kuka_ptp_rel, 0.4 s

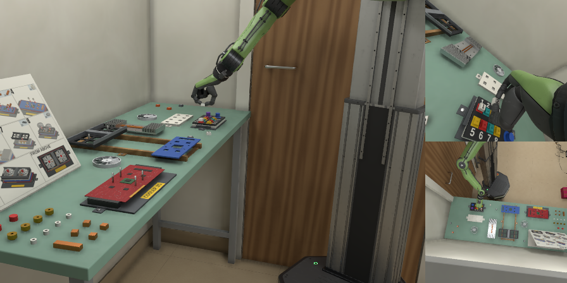R joints -39 52 80 -46 103, 169 -615 88, -10 -11 -99, 31 -95 7, 6, tips 17 32 107, 18 60 108, 7 45 63, -10 43 55. Torso joints 923. Base. Camera 1462 574 454, -72 -63 -28, -67 75 3

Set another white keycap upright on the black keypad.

PTP_REL {A1 -2.58, A2 2.09, A3 -2.68, A4 7.15, A5 -0.73}
GRIP(0.0)
